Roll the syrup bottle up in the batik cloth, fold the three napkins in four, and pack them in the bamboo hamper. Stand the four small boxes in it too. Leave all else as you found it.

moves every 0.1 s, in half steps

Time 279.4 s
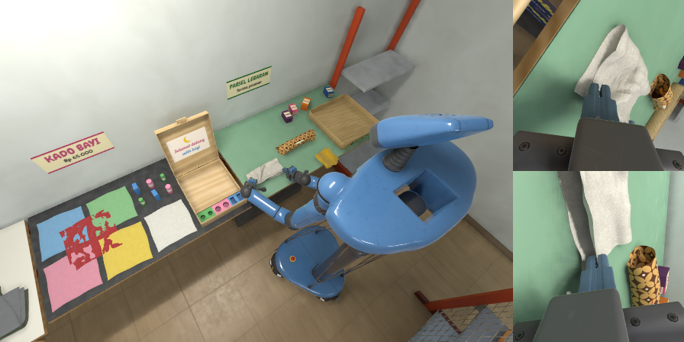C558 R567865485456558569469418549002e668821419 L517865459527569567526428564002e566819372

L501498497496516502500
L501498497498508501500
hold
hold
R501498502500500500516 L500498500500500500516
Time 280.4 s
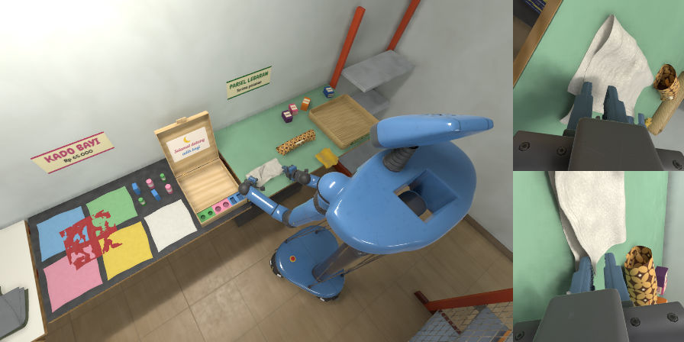C558 R567864486456558569469418549018e667821419 L518863459531570564531429563018e564818374

hold
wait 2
R503500496 L498500496498500501500
R507498490 L497500495
R508498485 L496498491498500501500
R511496481 L496496486496500502500
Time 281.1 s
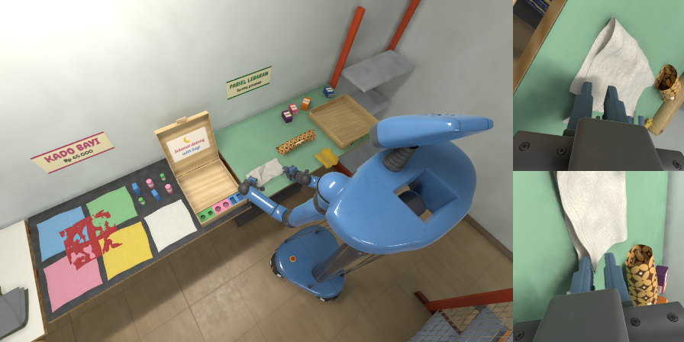C558 R568864484456558569469418549018e669821418 L517863458531571563531430564018e563818374

R514490478499500498500 L496496486
R516482477496502497500 L494496487496500502500
R513472481492502497500 L493494486
R508466485490504498500 L493494486496500502500
R500468491483512501500 L494494487496500502500
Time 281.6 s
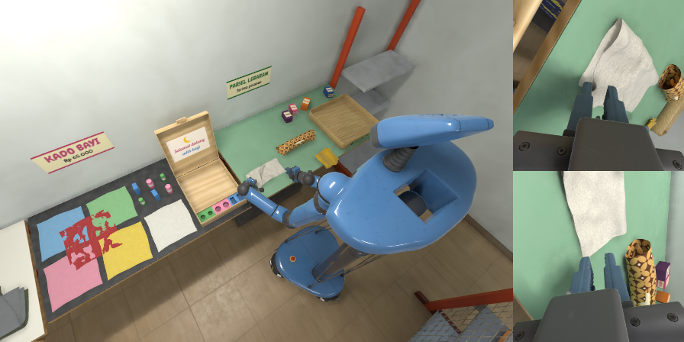C558 R571858479459562567469421553018e672821417 L515862454530574561532432566018e564818373

R494472496478518506500 L494492487497500504500
R487476500476522509500 L494488487496500506500
R484480499475524507500 L494482487496502506500
R480478500475522507500 L494478487496502506500
R478480501475522507500 L496476486496502506500
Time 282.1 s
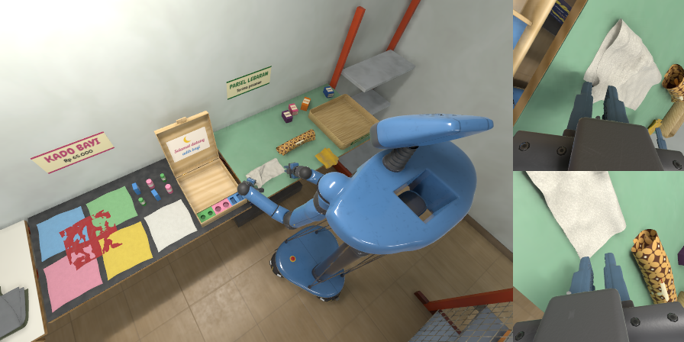C558 R568852478466572560485433572018e663821420 L514859451527577559535436568018e564818372

R478484499475522507500 L495476489495502509500
R476486500476522509500 L493476490496504511503
R476488500476522509500 L494478492497506512500
R478490499477522507506 L494480492498508514505
R478492499478526506500 L493480494497510517500
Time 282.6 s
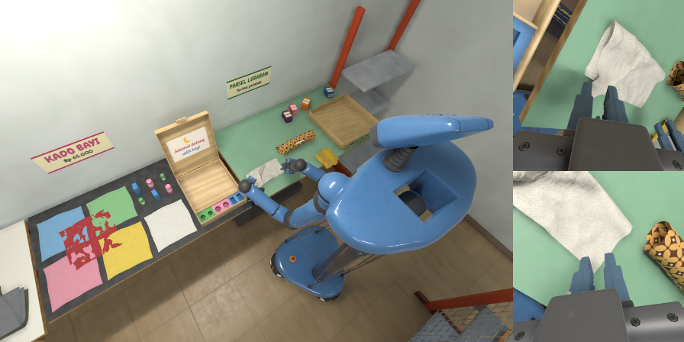C558 R561848478472583547508453588018e651818425 L512852448520581555546443568022e565819372

R478494501481528502513 L493478494497512517504
R480494500483528501500 L492478493496510515500
R480494500483528501513 L492478493496510515500
R480494500483530501500 L493478494497510517500
R478494501483530501507 L493478494497510517504
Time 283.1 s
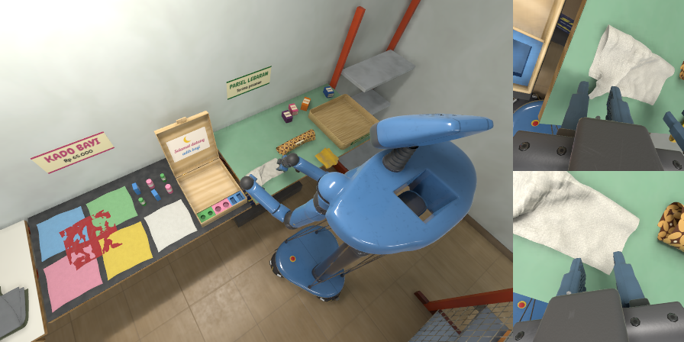C558 R555846479482590539534469589038e639813429 L510846447512585551561453564026e565818373

R478496499483530501500 L493480494497510517500
R478496499483528501507 L493480494497510517500
R478496499483528501500 L493480494496510515500
R478496499483530501507 L493478494496510515505
R478496499483530501500 L494478496497510517500
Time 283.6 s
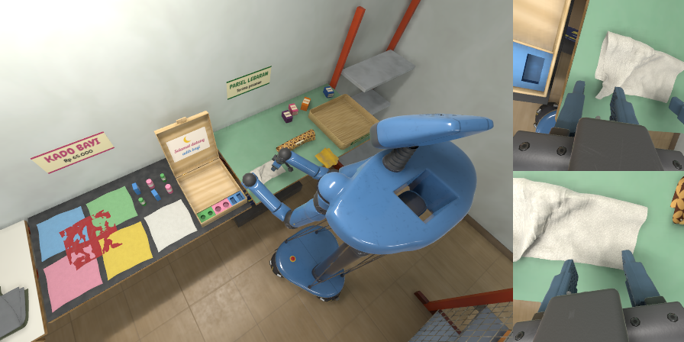C558 R549846479490596527559483579059e628806434 L508840445503588547573466559035e565818373

R476496500483528501507 L494478496497510517500
R476496500483528501500 L494478496499510516500
R475498498483530501507 L494480496498510514504
R475498498483528501500 L496480495496510515500
R478498499485524501500 L496482497498508514500
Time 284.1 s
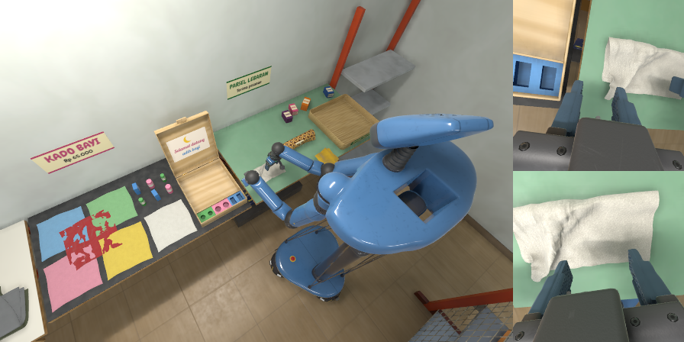C558 R543845479495599515577494564073e619797440 L506835444495589545582478553039e565818374

R483498501489518501500 L496486497499506512500
R489500501492514502500 L499490498499504507500
R496500500 L500494500499502503500
R497498499498502501503 L500498500
hold
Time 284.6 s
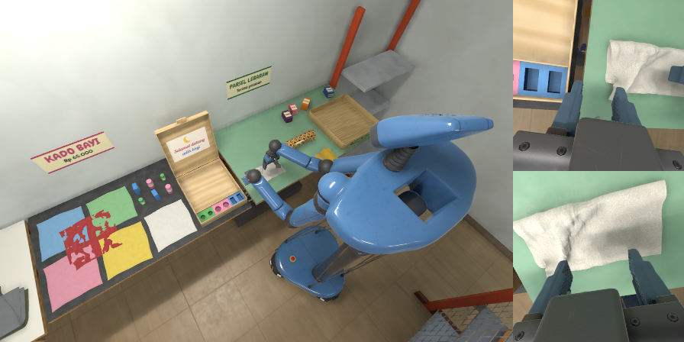C558 R540845479496600508585500553073e615793442 L505832444490589544585484550039e566818374

hold
hold
hold
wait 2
R500504500 L500504500
R500518500e500518500 L500516500e500518500
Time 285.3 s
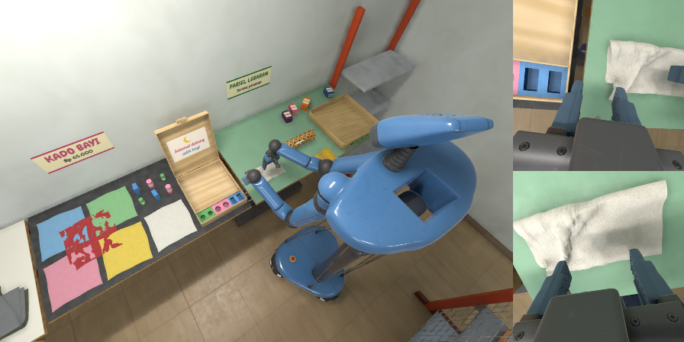C558 R539845479495600508585500553076e615793442 L505833444491589544585484550039e566818374

R502534499e500536500 L500534500e500536500
R502544499e500544500 L500544500e502544499
R498546501e500540500 L500546500e504542498
R500544500e500540500 L500544500e502540499
R502530499e500540500 L500532500e498538501
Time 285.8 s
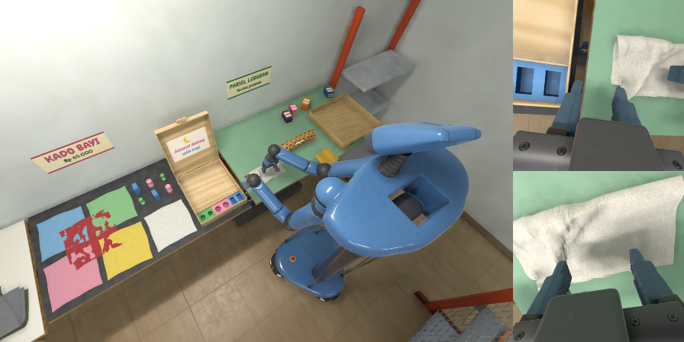C558 R539857479496600507585500553076e615804442 L505844444491589544585484550039e566829373

R502512499e500524500 Le497524504
R500502500e498508501
hold
hold
hold
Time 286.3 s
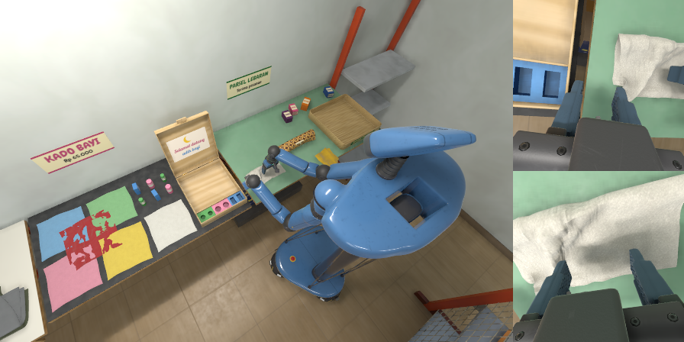C558 R539859479496600508585500553076e615807442 L505846444491589544585484550039e566832374

R492508502497500499500
R486516502496500495496
R482524504493500494500
R481530502491500495500
R489530501492500497500
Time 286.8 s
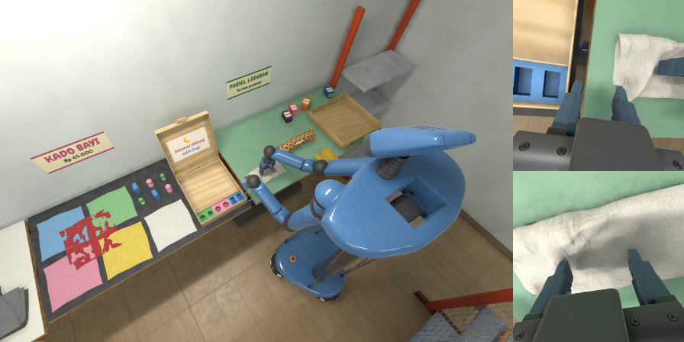C558 R535865479500600502585500553072e609799446 L505846444491589544585484550039e566832374

R496526500 L502500499
R500520500
R500512500500500500500
hold
hold
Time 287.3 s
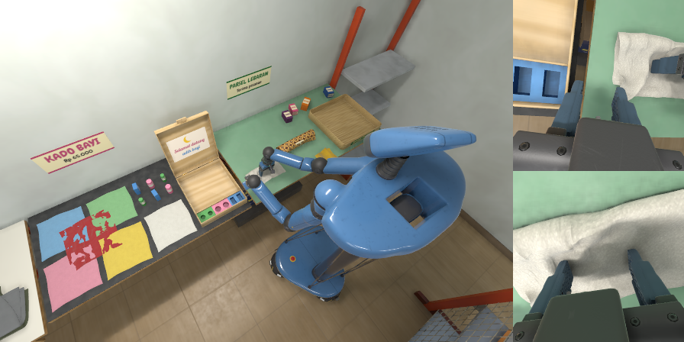C558 R535869479500600501585500553072e607795447 L506846444491589544585484550039e566832374

hold
hold
R502502499
R502504499
R500506500
R500506500
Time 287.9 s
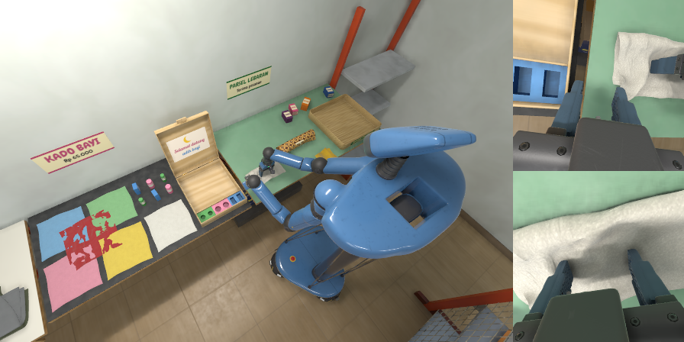C558 R535870479500600501585500553072e607795447 L506846444491589544585484550039e566832374

hold
R502504499
R502504499499500498490
R502504499499500498490
R500506500500500500490
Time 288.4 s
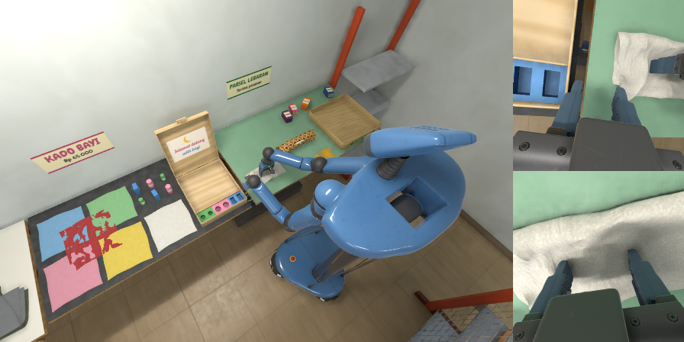C558 R535870479500600500585500553072e606794447 L506846444491589544585484550039e566832374

hold
R502504499500500500504
hold
R502506499499500498490
R502506499500500500490
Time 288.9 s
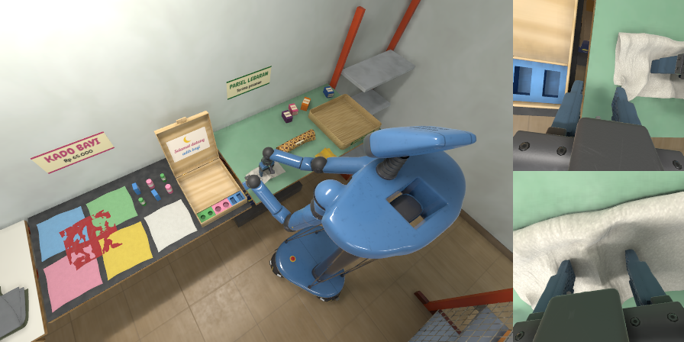C558 R535870479500600500585500553066e606794447 L506846444491589544585484550039e566832374

R502506499500500500490
hold
R502506499500500500503
hold
R502506499500500500495
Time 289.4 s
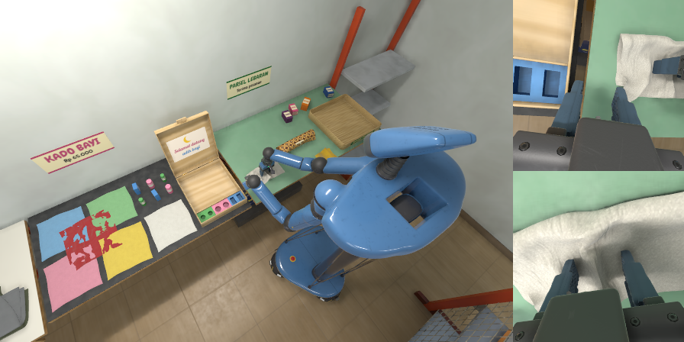C558 R535870479500600500585500553058e607795447 L506846444491589544585484550039e566832374

hold
R502504499499500498490
R502504499499500498490
R500506500500500500504
hold
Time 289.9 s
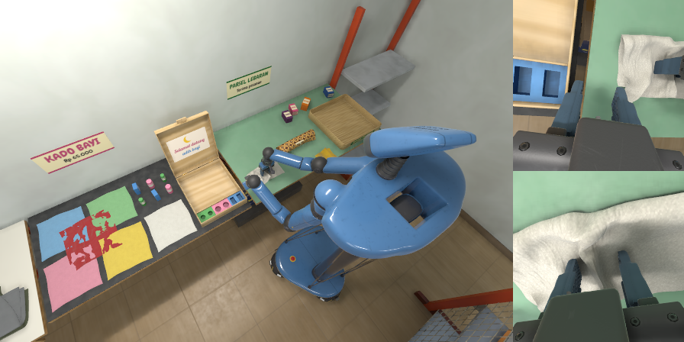C558 R535870479500600500585500553049e606794447 L506846444491589544585484550039e566832374

R502504499500500500496
hold
R502504499500500500490
R502506499500500500490
R502506499500500500503
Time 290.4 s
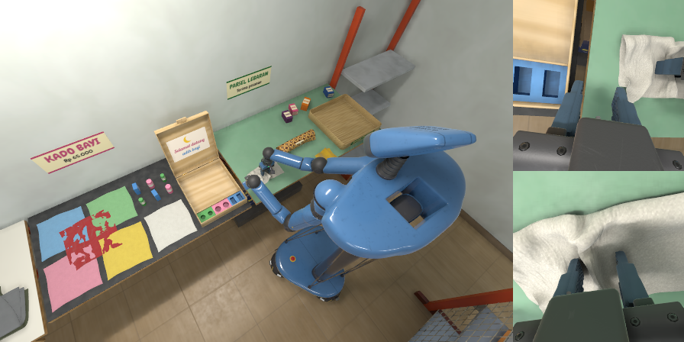C558 R535870479500600500585500553043e607795447 L506846444491589544585484550039e566832374

hold
R502506499499500498495
R502506499499500498490
R502506499500500500490
R502506499500500500490
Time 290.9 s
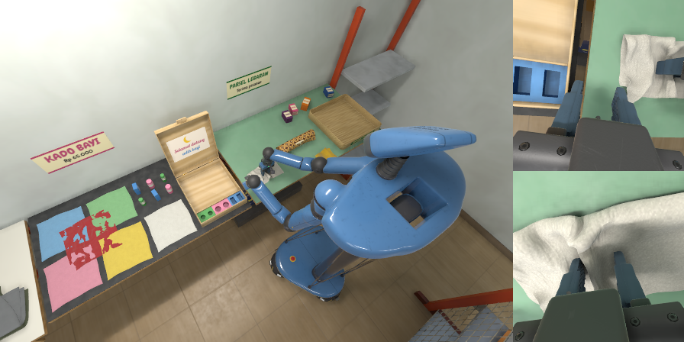C558 R535870479500600500585500553036e606794447 L506846444491589544585484550039e566832374

hold
R502506499500500500504
R502504499500500500496
hold
R502506499
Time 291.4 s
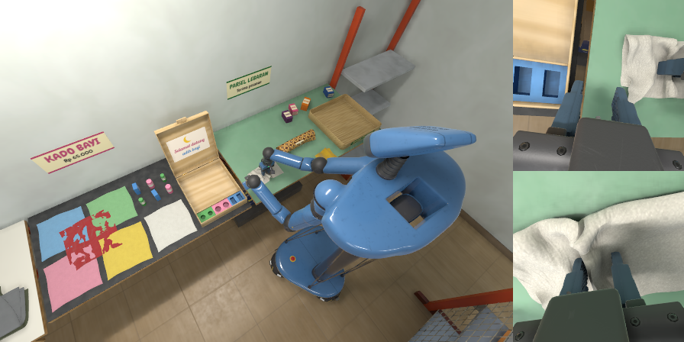C558 R535870479500600500585500553032e607795447 L506846444491589544585484550039e566832374

hold
hold
hold
R502506499500500500492
hold
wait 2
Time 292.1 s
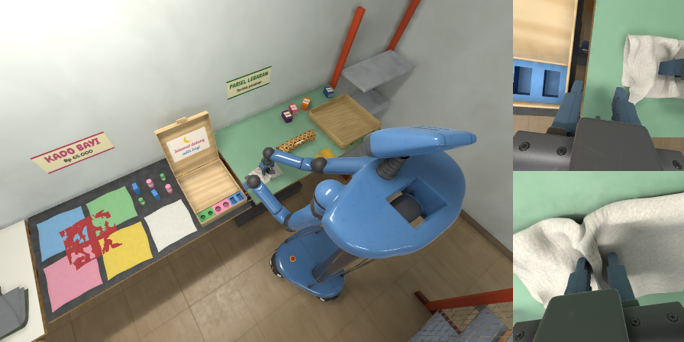C558 R535870479500600500585500553025e607795447 L506846444491589544585484550039e566832374

R502506499499500498493
hold
hold
R503504501
R503504501500500500494
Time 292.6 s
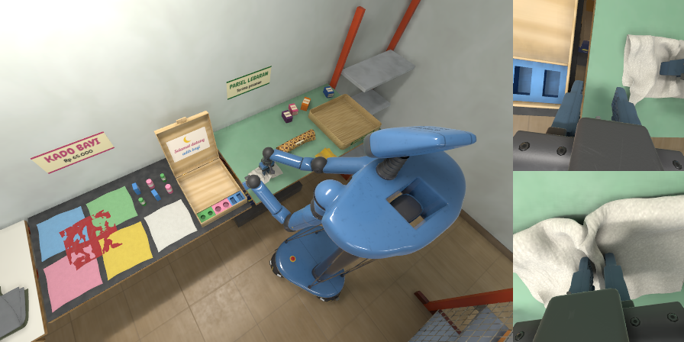C558 R535870479500600500585500553018e606794447 L506846444491589544585484550039e566832374

R502506499
hold
hold
R502506499500500500494
R502506499500500500494
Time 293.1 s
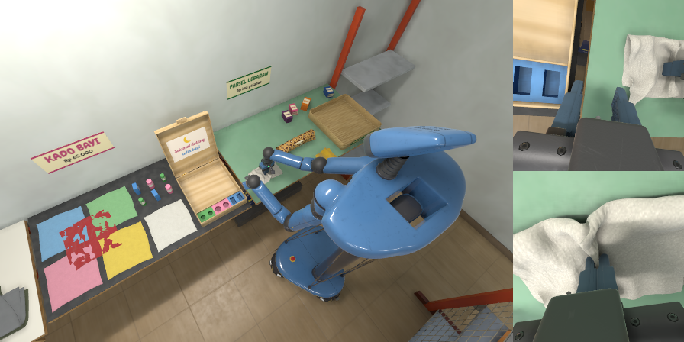C558 R535870479500600500585500553004e607795447 L506846444491589544585484550039e566832374

R503506501499500498495
hold
hold
hold
hold
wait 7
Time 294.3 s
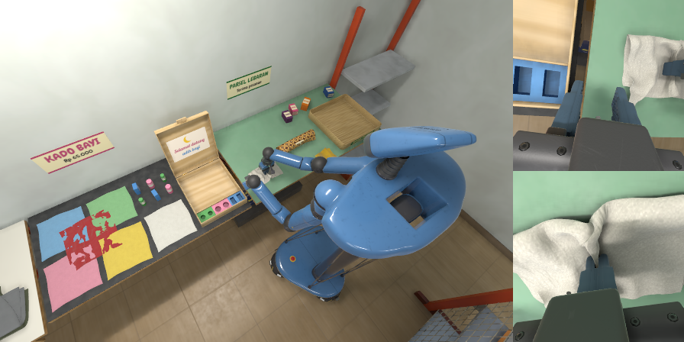C558 R535870479500600500585500553003e606794447 L506846444491589544585484550039e566832374

R500494500501500502500
R502486499503500501500
R502470499505500502500
R502454499506500504500
R504444498507498506500
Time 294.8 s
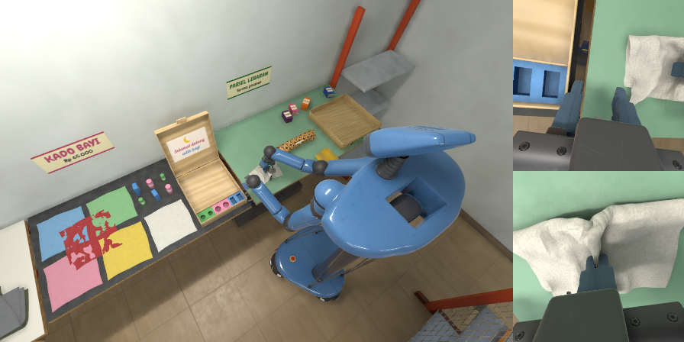C558 R535864479498600503585500553003e610800445 L505846444491589544585484550039e566832374

R503438501510498507500
R504430500514494507500
R508424498519492509500
R512428497520492510500
R514438496520490510500
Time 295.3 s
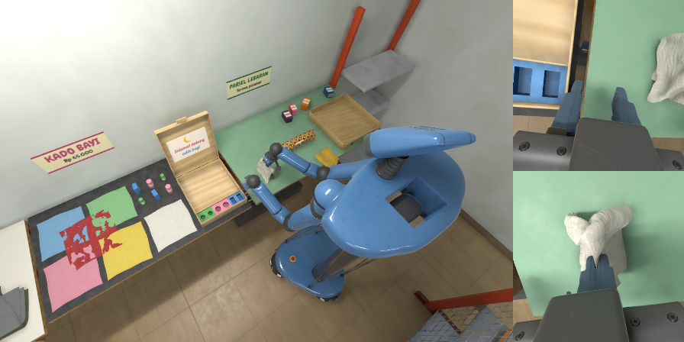C558 R537843479488597519581499559003e615808440 L505846444491589544585484550039e566832374

R515452499521486508500
R519466502521482503500
R522472505520478500500
R526476508520478500500
R530478508520478500500
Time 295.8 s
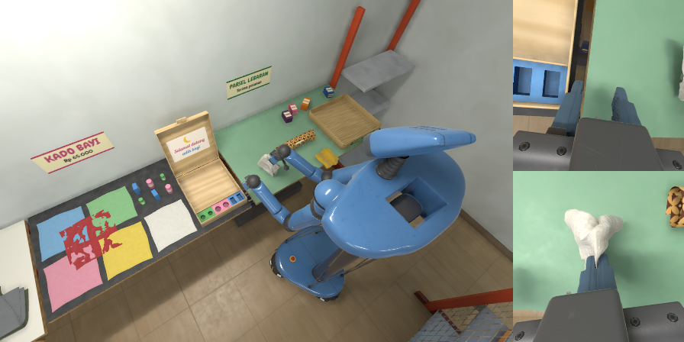C558 R543835480481592533570489570003e622815436 L505846444491589544585484550039e566832374

R533482509520478500500
R535486512521478501500
R534488515520478500500
R533492513519478498500
R530496512520478495500
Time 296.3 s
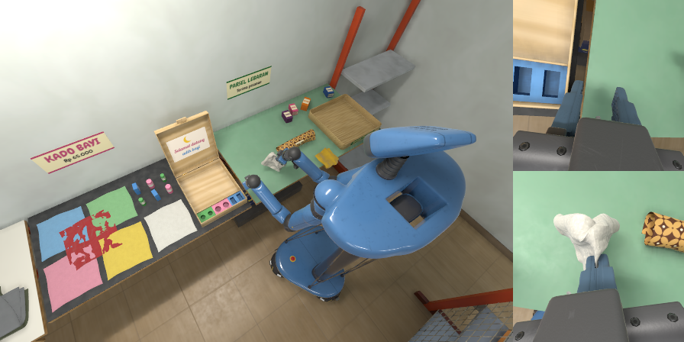C558 R553831483472585546552473581003e632822433 L506846444491589544585484550039e566832374

R531498514522478494500
R531498514521480492500
R531500514520480491500
R532500516520480491500
R533500518523480492500
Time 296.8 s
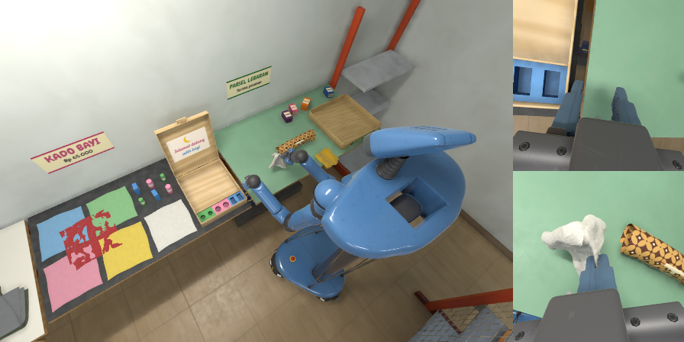C558 R560831487469578555535456583003e641827430 L506846444491589544585484550039e566832374

R532498516523480492500
R534498515521480492500
R534500517521480492500
R534502520521480492500
R534500520520480491500
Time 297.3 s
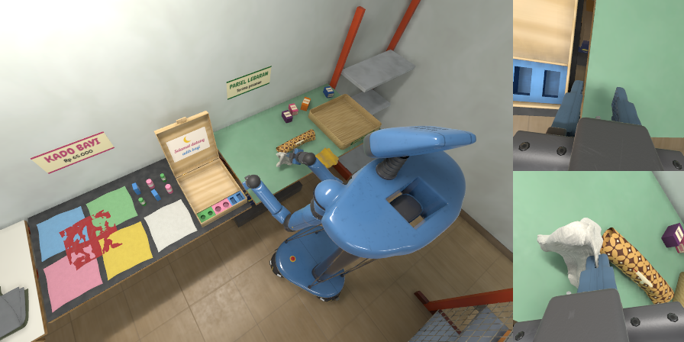C558 R570831492462568563513436576003e653832426 L506846444491589544585484550039e566832374

R535500519522480490500
R535502519523482492500
R536502521523484492500
R539504522524486491500
R540508523527486492500
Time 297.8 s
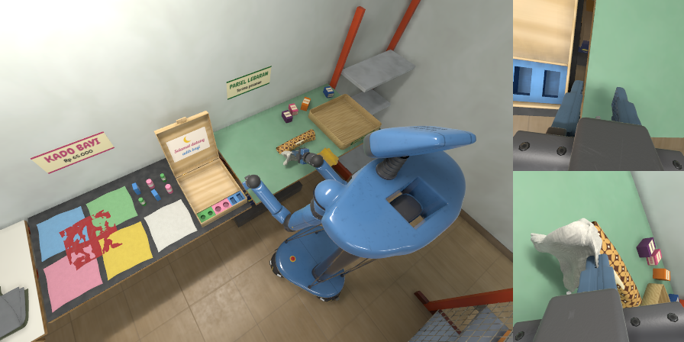C558 R580831498457557570496421561003e666835422 L506846444491589544585484550039e566832374

R541510525527488492500
R541512527527488492500
R541514527525488493500
R541516525525488493500
R538516524523490493500
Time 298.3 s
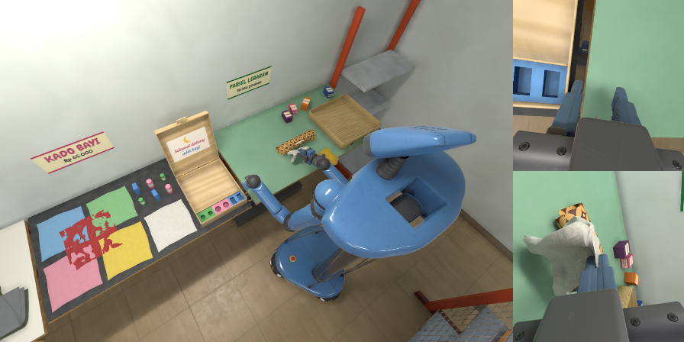C558 R591835504453543577484410541003e679835414 L506846444491589544585484550039e566832374

R531514519517492494500
R521508512512496497500
R510504507508498498500
hold
hold
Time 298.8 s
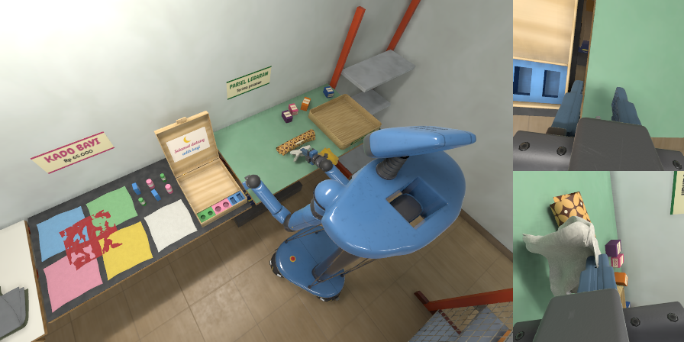C558 R595837507451537579480407531003e683835410 L505846444491589544585484550039e566832374

hold
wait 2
R498506505503500501500
R496514511506500504500
R494522511510500507500
R495526509512500507500
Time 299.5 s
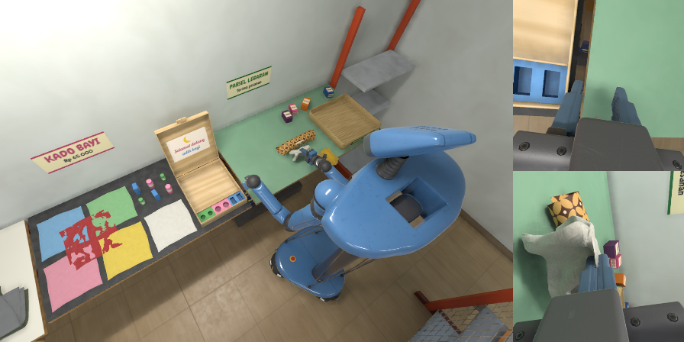C558 R595840509450532580483405527003e683835410 L506846444491589544585484550039e566832374

R502528499510500507500
R508528489506498504500
R518526478
R525524468
R529522462497500499500
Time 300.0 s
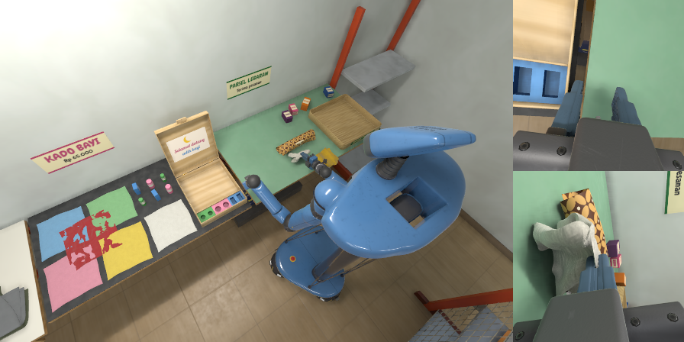C558 R598847505448527581485404522003e688834405 L506846444491589544585484550039e566832374

R531518463494500496500
R533516462490500493500
R534516460488500493500
R535516457487500491500
R535518457487500491500
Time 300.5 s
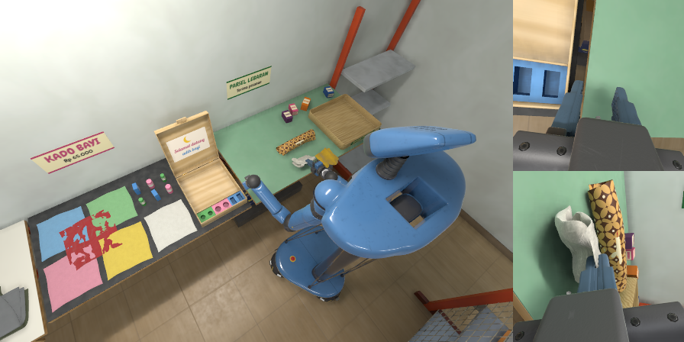C558 R607852494450537578480407532003e698831398 L506846444491589544585484550039e566832374

R533518462487500491500
R530518466487500491500
R523514474488500493500
R516510482490500493500
R508506489
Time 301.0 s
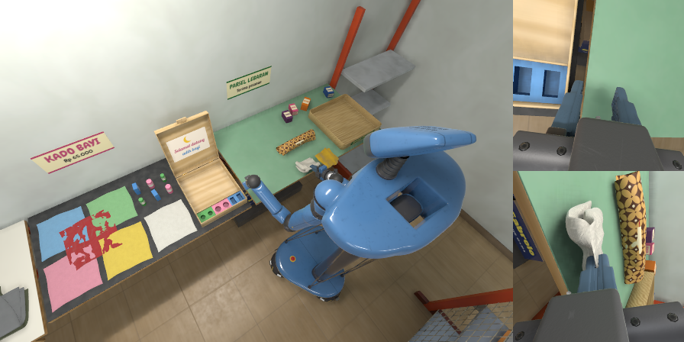C558 R614856486453549574474413541003e704828394 L506846444491589544585484550039e566832374

hold
hold
hold
hold
R505506496
R508516489497500499500
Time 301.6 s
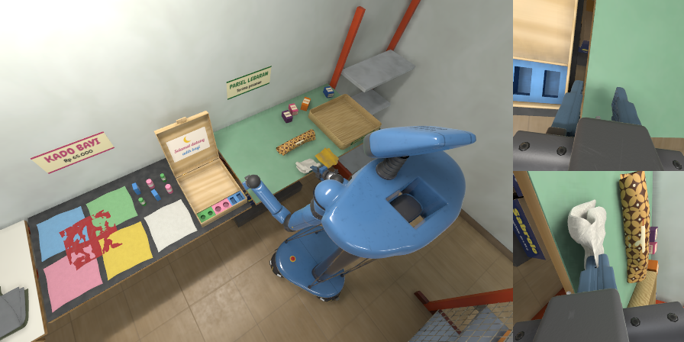C558 R615858485454550573473414543003e705827394 L505846444491589544585484550039e566832374

R509524487496502497500
R511530486496502497500
R508534489496500497500
R504532494
R501522497
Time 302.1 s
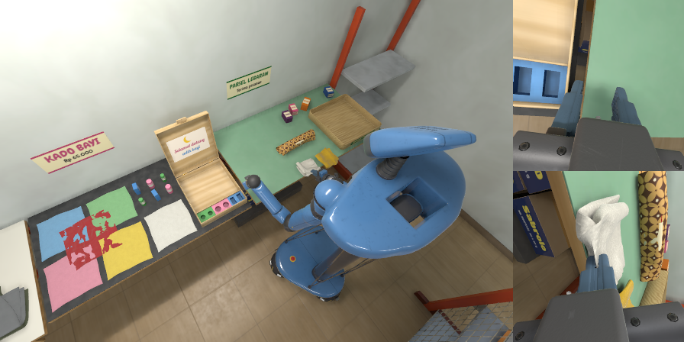C558 R617866482455553572472415545003e707827393 L506846444491589544585484550039e566832374

R499514498500500500527
R500508500
R500502500
hold
hold
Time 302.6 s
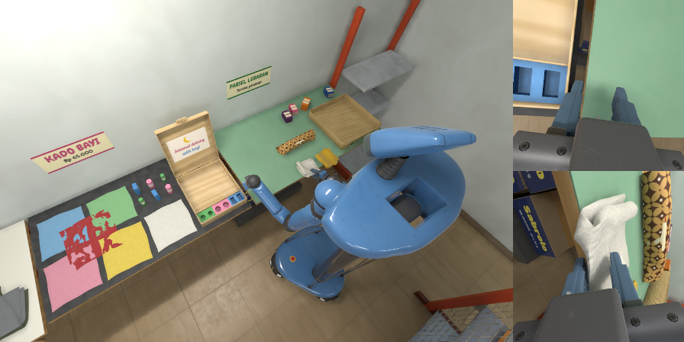C558 R617867482455553572472415545030e707827393 L506846444491589544585484550039e566832374

hold
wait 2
R506500493497500499500 L502498499499500503500
R512500483494500496500 L504494500
R517498474490500493500 L507490501501500502500
R520496471488500493500 L509488500502500504500
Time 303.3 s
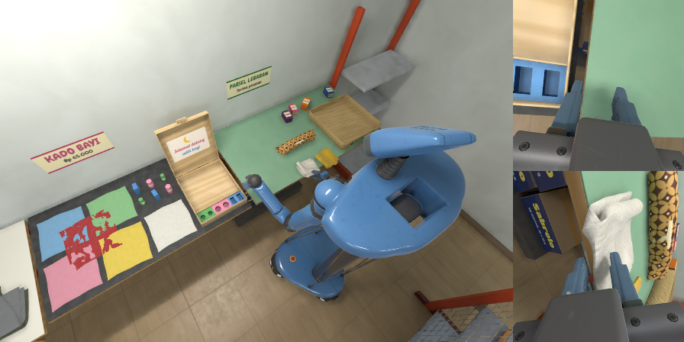C558 R619867479457557570470418549030e710825393 L506845444489589544586486550039e566832374

R517492474485498492500 L511488499502500504500
R513486481484500490500 L513486500502498504503
R507474488481502489500 L512486501502498504500
R504460494478502491500 L512486501503500505500
R501450497480506494500 L512486501
